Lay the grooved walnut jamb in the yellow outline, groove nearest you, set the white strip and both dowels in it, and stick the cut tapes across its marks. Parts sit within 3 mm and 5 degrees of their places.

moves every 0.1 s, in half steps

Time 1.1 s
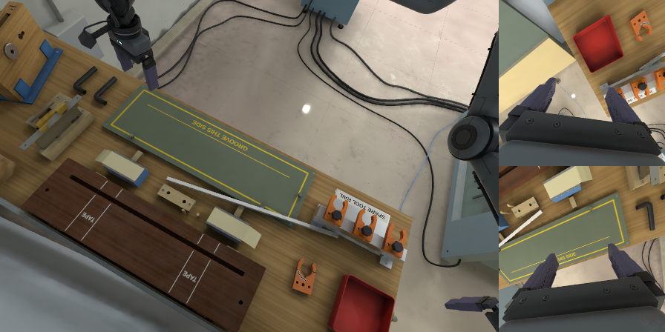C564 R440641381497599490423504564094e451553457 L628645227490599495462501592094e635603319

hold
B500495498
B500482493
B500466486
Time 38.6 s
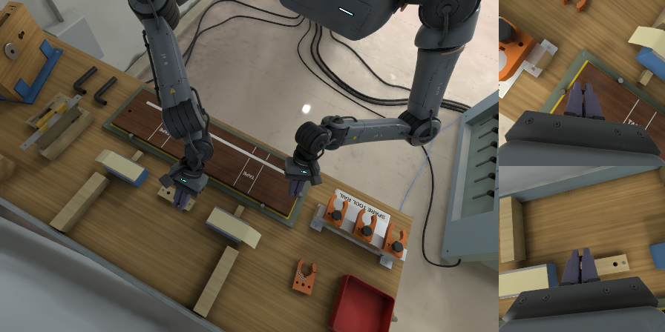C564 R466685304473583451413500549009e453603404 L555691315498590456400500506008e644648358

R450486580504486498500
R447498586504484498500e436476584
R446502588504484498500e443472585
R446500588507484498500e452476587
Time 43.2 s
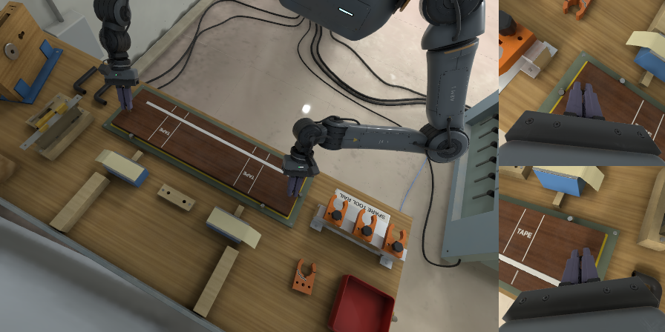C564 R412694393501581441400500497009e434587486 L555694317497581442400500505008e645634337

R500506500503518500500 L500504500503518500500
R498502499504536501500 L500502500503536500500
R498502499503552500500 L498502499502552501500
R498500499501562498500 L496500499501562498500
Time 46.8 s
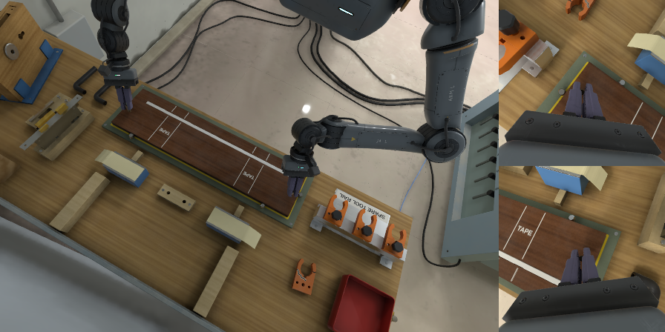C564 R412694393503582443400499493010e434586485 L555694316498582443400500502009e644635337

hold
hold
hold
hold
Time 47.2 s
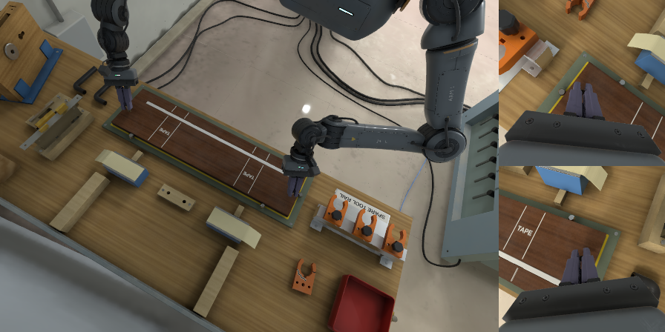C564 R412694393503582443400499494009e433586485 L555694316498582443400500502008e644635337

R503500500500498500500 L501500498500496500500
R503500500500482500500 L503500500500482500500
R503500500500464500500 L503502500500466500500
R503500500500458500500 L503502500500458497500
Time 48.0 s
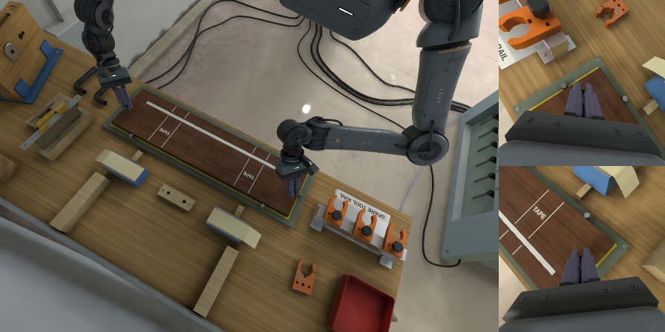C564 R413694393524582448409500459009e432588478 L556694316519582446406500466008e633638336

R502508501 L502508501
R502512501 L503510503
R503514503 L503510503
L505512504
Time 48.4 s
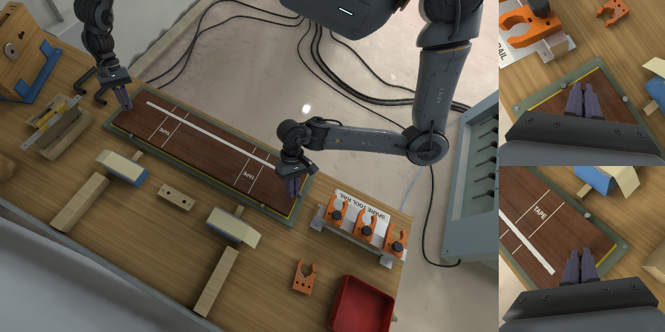C564 R413694393524581447409500458009e432588478 L556694317519581445406499466008e633637336

hold
R503512503502500501500
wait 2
R503518503 L503510503
R505522504 L503514503
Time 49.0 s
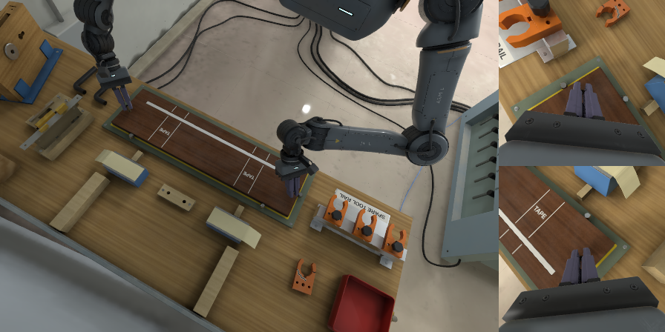C564 R413694393524581447409500458009e432588478 L556695317519581445406499466008e633637336

R505528504 L503516503
R505530507 L505516504
R505528507 L505516504
R505524507 L506516505
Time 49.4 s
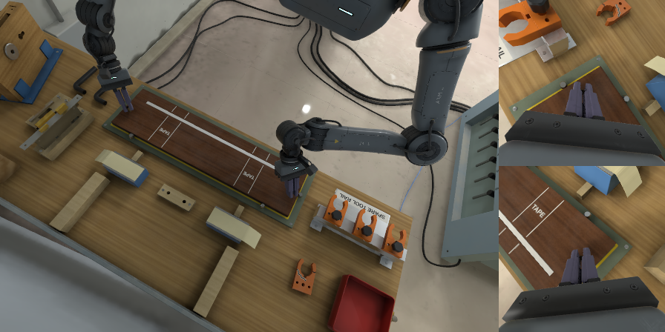C564 R413696393524581447409499458009e432589477 L556696317519581445406499466008e633638336

hold
hold
R505520507 L506512502
R503514505 L504510501
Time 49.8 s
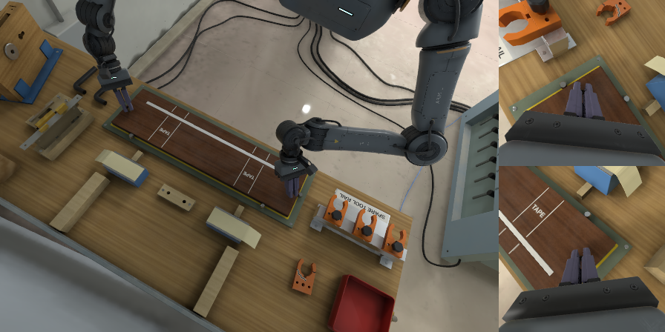C564 R413696393524581446409499458009e432589477 L556696317519581445406499466008e633638336

R502510504 L504506501e499502502
R500506503 L503504500
R500502503 L503502500
R499500502 L501500498
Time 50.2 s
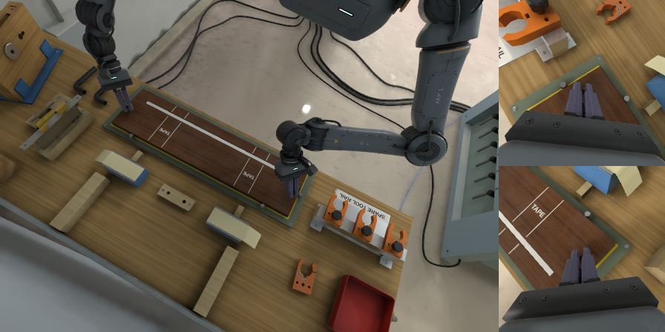C564 R413696393524581447409499458009e432589477 L556696317519582446406499466008e632638336

L501500498501500498500
hold
hold
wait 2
R499500502502500501516 L503500500500500500516
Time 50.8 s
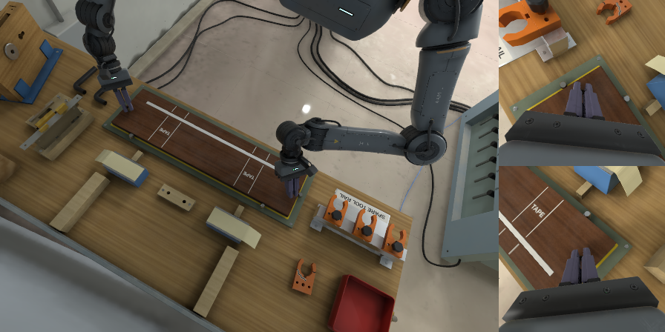C564 R413696393524582447409500458009e432589477 L556696317519582446406500466008e632638336

hold
hold
hold
hold
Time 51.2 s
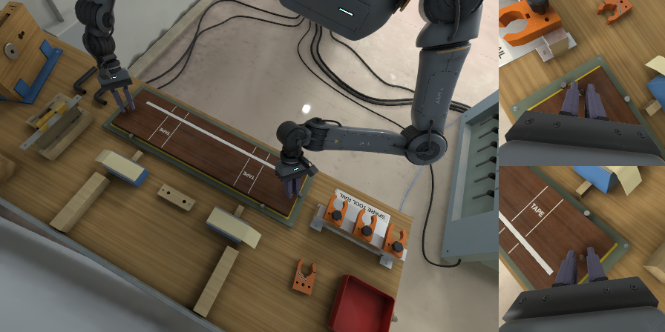C564 R413696393523582448409499458025e432589477 L556696317519582446406500466023e633638336

hold
R501500498 L498500499
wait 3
R500500500500500500476
hold
hold
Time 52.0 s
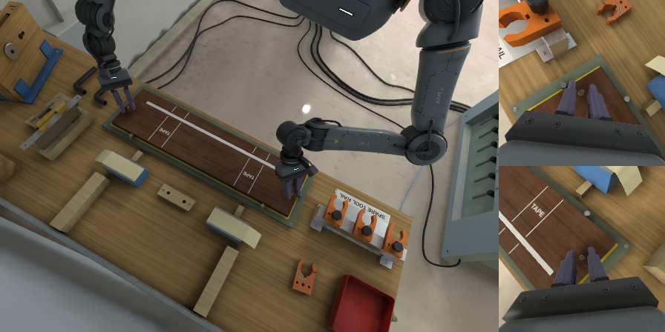C564 R413696393523582448409499458025e432589477 L556696316519582446406500466024e632638336

hold
hold
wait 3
R500502500
R502506501
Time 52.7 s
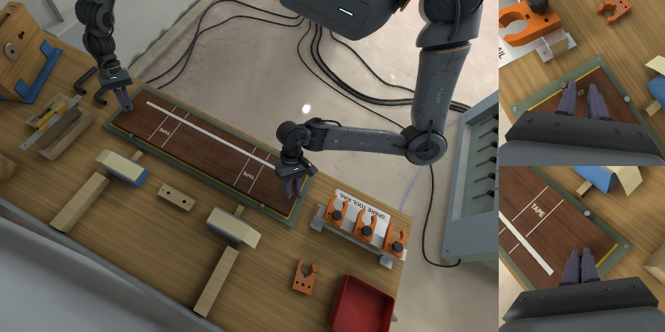C564 R413696393524582448409499458009e432589477 L556696316519582446406500466024e632638336

R503510503496502499500
R505512504488502498500
R503514505488500498500 L503500500
hold
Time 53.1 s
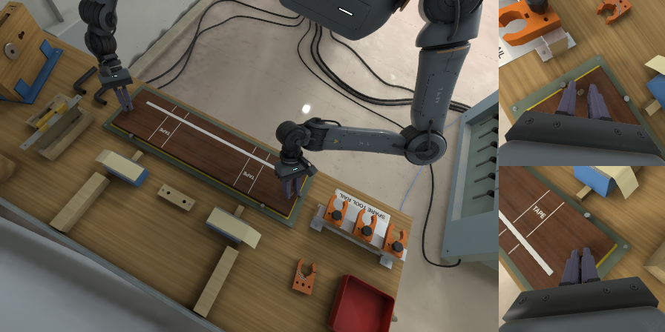C564 R413696394524578442409498458009e432589479 L556696317519582446406500466024e632638336

R503512503
R503508503504500501500
R502506501
R502502501504500501500
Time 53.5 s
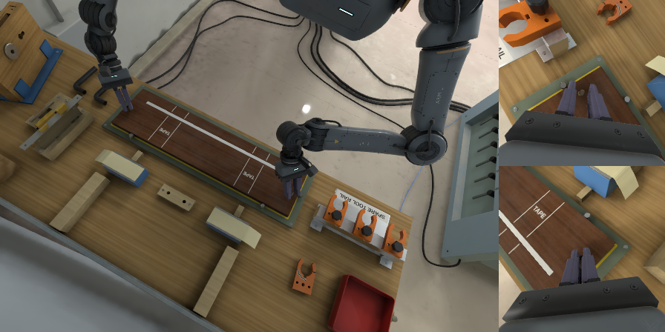C564 R413696394524578443409498458009e432589479 L556696316519582446406500466024e633638336

R500502500
hold
R500500500500500500516
hold
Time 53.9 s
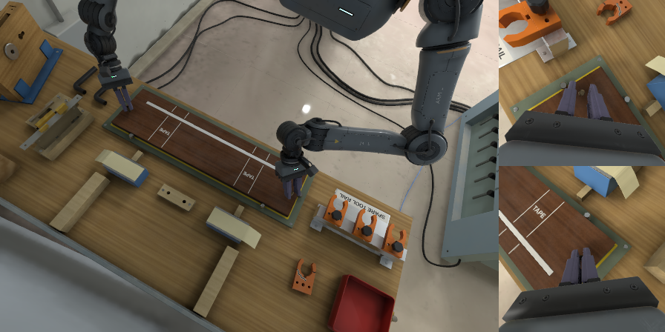C564 R413696393524579443409498458009e432589478 L556696316519582446406500466024e633638336

hold
hold
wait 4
L500500500500500500476
hold
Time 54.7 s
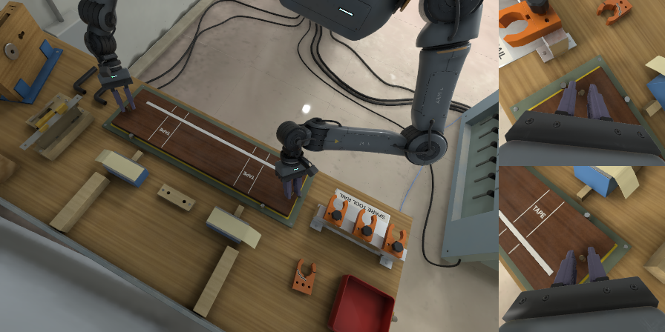C564 R413696393524579443409498458025e432589479 L556696316519582446406500466024e633638336

hold
hold
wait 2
L502502501
L502506501
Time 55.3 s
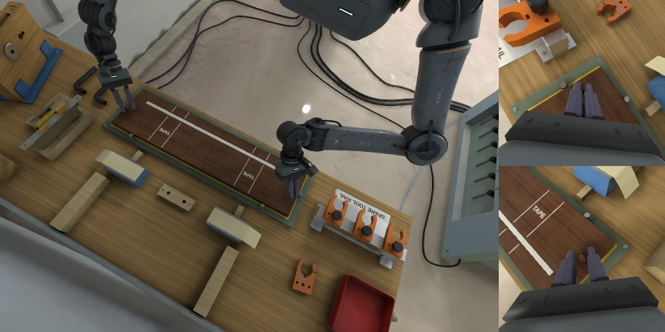C564 R413696393524579443409498458025e432589479 L556696316519582446406499466008e633638336

L502510504496500499500
L502512507491500498500
L505514507491500498500
L506514505496500499500
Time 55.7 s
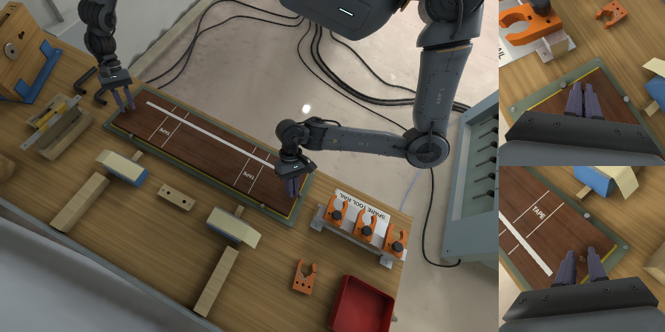C564 R413696393524579443409498458025e432589478 L556696317520578441406498466008e631635333

L505512504
R502502504 L503508503503502500500
L503504500
L503502500503500500500
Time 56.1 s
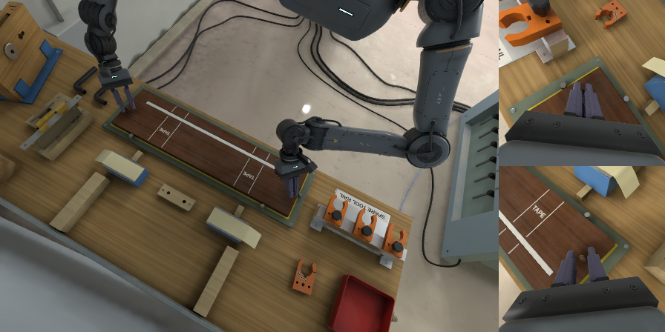C564 R413696394524579443409498458025e432589478 L556696317519579441406498467008e631635333

L503500500
hold
L502500501501500498516
hold
hold
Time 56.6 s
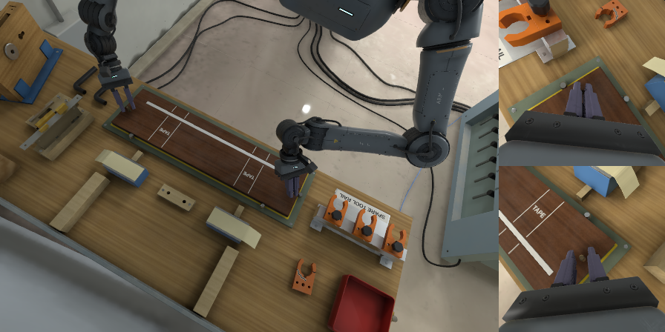C564 R413696394524579443409498458025e432589479 L556696317519579442406498467008e631636333

hold
hold
hold
hold
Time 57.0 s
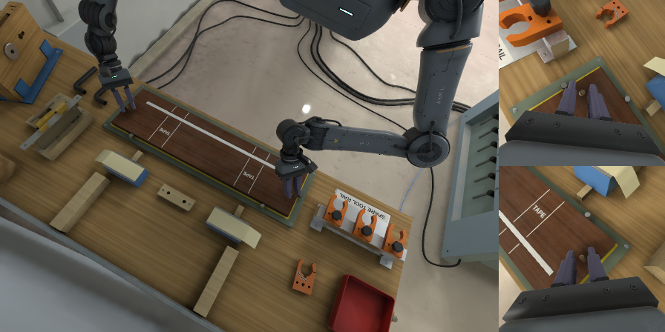C564 R413696394524579443409498458025e432589479 L556696317520579442406499467024e631636333

L498500499
hold
hold
R500482500 L500482500
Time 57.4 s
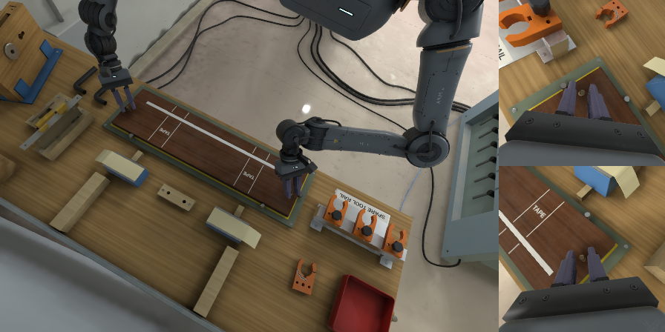C564 R413696394524579443409498458025e432589479 L556695317520579442406499467024e631636333

R500462497500502500534 L498464499499500502534
R494452485499508492500 L490454487498506509500
R488452470497518482500 L480456471499514517500
R481462448494528469500e495500478 L467468452500522528500
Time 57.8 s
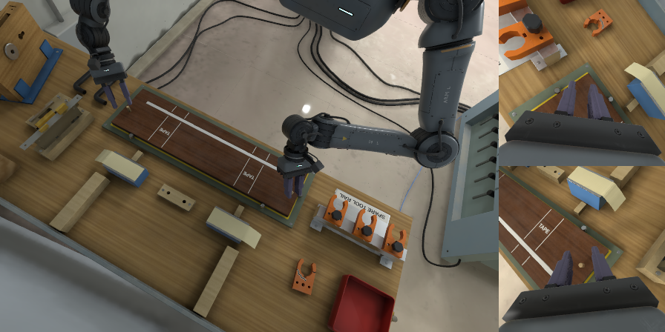C564 R411686389526575440406506468045e432586481 L553686312507580441404489474033e635633332

R478478435492536462500 L455482445498528537500
R479486441492534465500 L457488449496526536500
R483490455494528472500 L465488458494522529500
R480488461495524475500 L471492463494518526500
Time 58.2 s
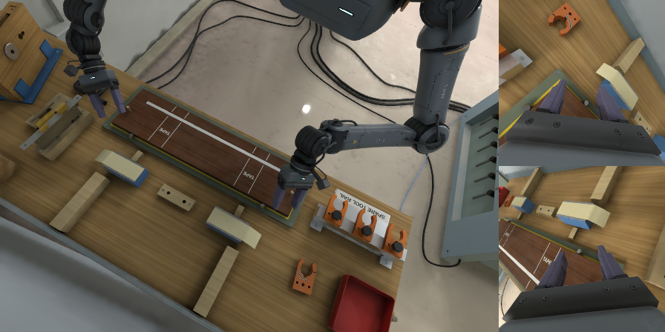C564 R407683377528566430405529490059e431590474 L544683302478577440406466491058e643644348

R480490455494526472500 L469492456496520527500
R479492447493530468500 L468492451496524530500
R474494443494534467500 L468496448495526535500
R472500436492538462500 L463506444497528539500
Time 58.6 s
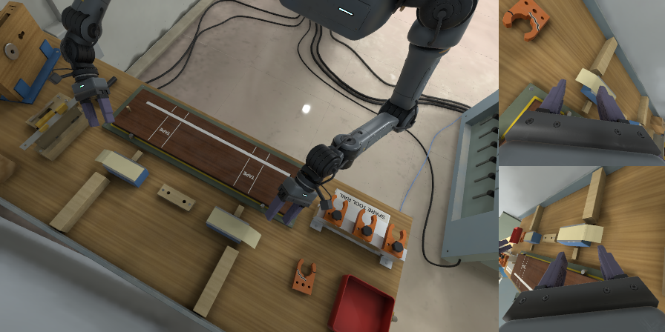C564 R401681365525555420415552509059e431596468 L537681291450567444417445509058e637655373

R470508429490542458500 L456512440497530542500
R470516429492542460500 L456514443497532542500
R470516436492538462500 L459514449498530540500
R477514453494528472500 L468510463499522530500
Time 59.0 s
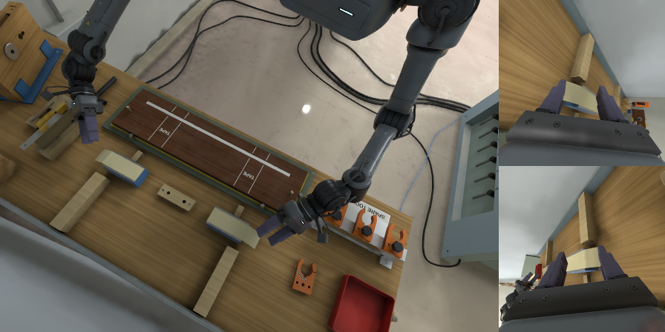C564 R395684351515544411440575526059e435608458 L528684279423547457440424526058e632655367

R486510473497518482500 L479506478499514520500
R490504490499510492500 L491504492500508510500
L497504500
hold
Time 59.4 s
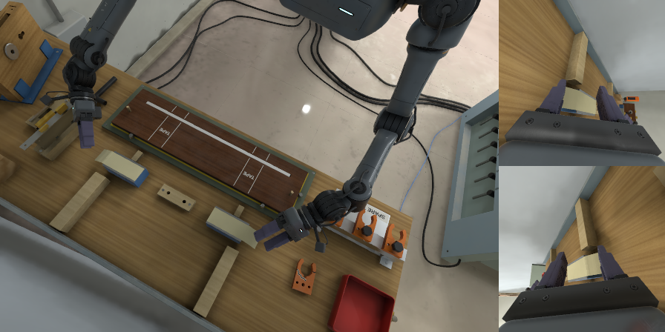C564 R394685348513542410446579529059e436611454 L526685277418541461446421529058e630654363

hold
hold
L500500500
hold
R500498500
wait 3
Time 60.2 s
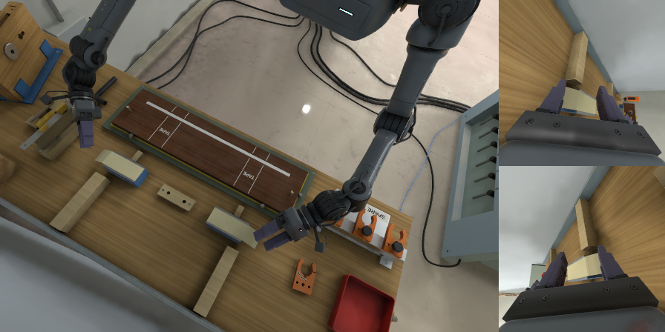C564 R393685348512542410446579529059e436611455 L526685277418542461446421529058e630654363

R501518498 L500518500
R503538497498500499500 L500538500
R505546497 L500544500
R506542499 L499540502
